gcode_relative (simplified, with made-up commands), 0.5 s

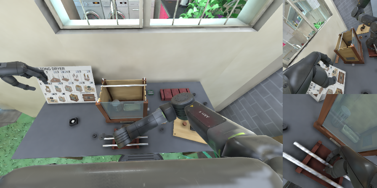R 222 94 28, -27 0 -96, 96 0 -27, 14, tips 15 33 125, 24 61 126, 6 62 126, -10 40 66, -21 39 59. L 378 449 373, 12 -17 -98, -56 80 -20, 40, tips 15 -19 124, 24 -74 126, 6 -74 125, -10 -40 66, -22 -39 60. Base. Head -2 54. Camera 65 1 713, 59 -2 -81, -3 -100 0

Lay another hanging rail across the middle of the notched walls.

T1 G91 G1 X-0.1 Y0.0 Z-0.4 A0.0 B0.0 C0.0 S0.0
T1 M100 (thumb) 1.0 6.4 -2.4
T1 M100 (index) -0.6 -3.7 -0.9
T1 M100 (middle) 0.1 -4.0 -1.7
T1 M100 (little) -0.1 0.0 -1.0
